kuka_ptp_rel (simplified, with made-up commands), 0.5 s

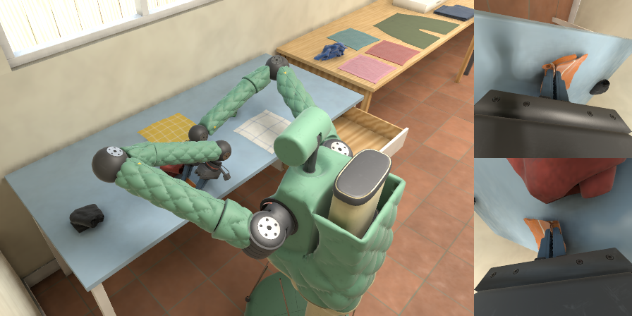R joints 110 32 -113 120 -69 37 81, 608 89 832, -7 58 -81, -11 -82 -57, 3. L joints 115 25 -114 135 93 -101 94, 517 101 831, 21 54 -82, 11 82 57, 3. Torso joints 460. Base. Camera -353 895 2031, 48 -58 -66, -78 -63 -1

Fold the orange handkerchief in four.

R: PTP_REL {A1 -1.30, A2 2.03, A3 0.08, A4 0.92, A5 -0.46, A6 -1.76, A7 -1.64}
R: GRIP(5.7)
L: PTP_REL {A1 2.12, A2 -3.81, A3 -2.96, A4 -0.98, A5 1.39, A6 1.66, A7 1.00}
L: GRIP(5.2)
